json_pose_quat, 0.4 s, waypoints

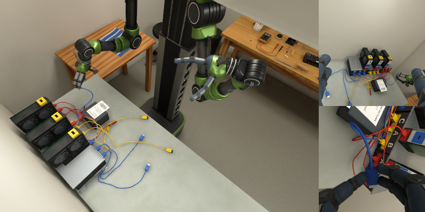R 524 -223 1038, 66 17 -73, 59 50 64, 13, tips 0 -15 143, 12 15 146, -12 15 146. L 368 352 1425, 81 -50 -29, -40 -85 34, 126, tips 0 75 145, 12 -74 147, -12 -74 147. Base. Camera 804 552 1934, -46 -32 -83, -65 76 7
{"right": {"position": [0.524, -0.223, 1.038], "rotation": [0.269, 0.437, 0.823, 0.245], "gripper": 0.013, "thumb": [0.000, -0.015, 0.143], "index": [0.012, 0.015, 0.146], "middle": [-0.012, 0.015, 0.146]}, "left": {"position": [0.368, 0.352, 1.425], "rotation": [0.263, 0.801, -0.076, 0.532], "gripper": 0.126, "thumb": [0.000, 0.075, 0.145], "index": [0.012, -0.074, 0.147], "middle": [-0.012, -0.074, 0.147]}, "base": [0.000, 0.000, 0.000]}

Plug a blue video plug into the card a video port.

{"right": {"position": [0.600, -0.216, 1.039], "rotation": [0.155, 0.124, 0.974, 0.108], "gripper": 0.000, "thumb": [0.000, 0.013, 0.128], "index": [0.012, -0.011, 0.133], "middle": [-0.012, -0.014, 0.131]}}
